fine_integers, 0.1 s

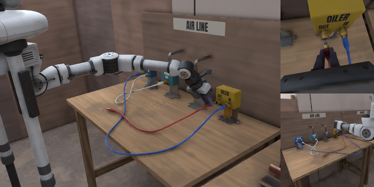R 790 -563 114, 43 -33 -84, -32 -93 19, 15. Camera -365 -1060 680, 73 58 -37, 60 -80 -8
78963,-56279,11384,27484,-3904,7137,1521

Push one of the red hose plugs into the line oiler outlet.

79842,-56700,11383,27475,-3893,7161,38
